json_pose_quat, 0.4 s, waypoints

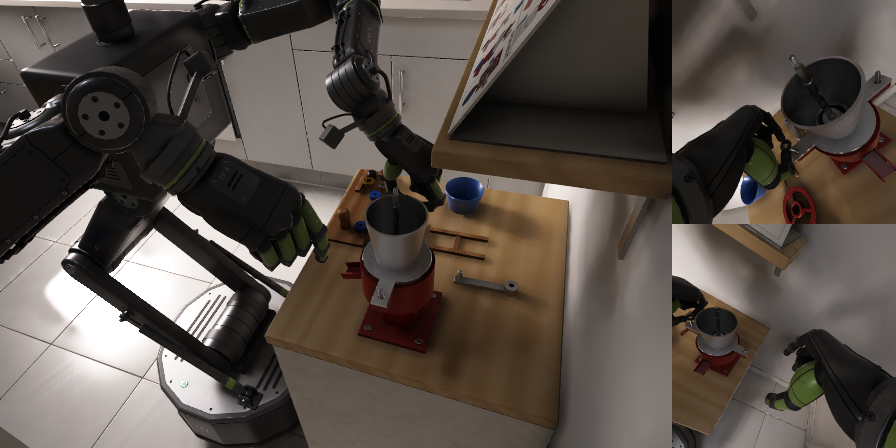R 466 -286 323, 0 18 -98, 100 0 0, 46, tips 15 5 124, 15 89 126, 6 44 74, -10 40 66, -22 39 60. L 547 -26 180, 1 1 -100, -99 16 0, 7, tips 18 -31 107, 18 -61 108, 6 -45 64, -10 -43 57, -22 -41 53. Base. Camera 687 -588 686, -34 66 -68, 92 37 -10
{"right": {"position": [0.466, -0.286, 0.323], "rotation": [0.066, -0.703, -0.705, -0.064], "gripper": 0.046, "thumb": [0.015, 0.005, 0.124], "index": [0.015, 0.089, 0.126], "middle": [0.006, 0.044, 0.074], "ring": [-0.010, 0.040, 0.066], "little": [-0.022, 0.039, 0.060]}, "left": {"position": [0.547, -0.026, 0.180], "rotation": [0.005, -0.649, 0.761, 0.001], "gripper": 0.007, "thumb": [0.018, -0.031, 0.107], "index": [0.018, -0.061, 0.108], "middle": [0.006, -0.045, 0.064], "ring": [-0.010, -0.043, 0.057], "little": [-0.022, -0.041, 0.053]}, "base": [0.000, 0.000, 0.000]}

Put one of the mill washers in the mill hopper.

{"right": {"position": [0.466, -0.286, 0.322], "rotation": [0.067, -0.703, -0.705, -0.066], "thumb": [0.015, 0.006, 0.124], "little": [-0.021, 0.039, 0.060]}, "left": {"position": [0.547, -0.026, 0.178], "rotation": [0.004, -0.652, 0.758, 0.003], "gripper": 0.000, "thumb": [0.017, -0.035, 0.105], "index": [0.018, -0.056, 0.106], "little": [-0.021, -0.041, 0.053]}}
